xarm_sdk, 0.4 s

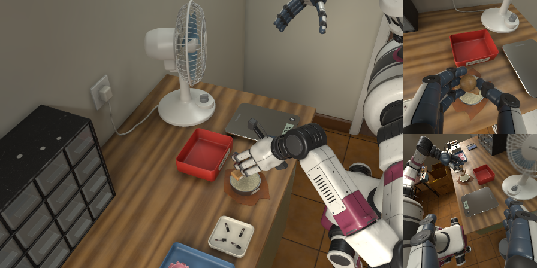R 483 -65 294, 8 78 -62, 96 -23 -16, 126, tips 0 -75 145, 23 74 147, 0 74 147, -23 74 147. L 500 386 120, 67 -20 -72, -32 -95 -3, 26, tips 0 20 144, 23 -14 144, 0 -24 147, -23 -14 144. Camera 263 1080 904, 34 -65 -68, -91 -42 -5
right.set_servo_cartesian([482.6, -65.0, 294.0, -165.5, -49.9, 65.6])
right.set_gripper_position(850)
right.move_thumb(0.0, -75.3, 145.1)
right.move_index(23.0, 73.6, 146.7)
right.move_middle(0.0, 73.6, 146.7)
right.move_ring(-23.0, 73.6, 146.7)
left.set_servo_cartesian([499.6, 385.8, 120.3, -177.8, -44.3, -19.9])
left.set_gripper_position(174)
left.move_thumb(0.0, 19.9, 144.1)
left.move_index(23.0, -13.8, 144.3)
left.move_middle(0.0, -23.7, 146.9)
left.move_ring(-23.0, -14.2, 144.5)

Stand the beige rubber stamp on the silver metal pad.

right.set_servo_cartesian([482.6, -64.8, 293.9, -165.5, -49.9, 65.6])
left.set_servo_cartesian([494.0, 376.6, 89.0, -178.3, -43.9, -21.1])
left.set_gripper_position(75)
left.move_thumb(0.0, 12.0, 141.5)
left.move_index(23.0, -14.0, 144.4)
left.move_middle(0.0, -10.5, 143.0)
left.move_ring(-23.0, -14.1, 144.5)
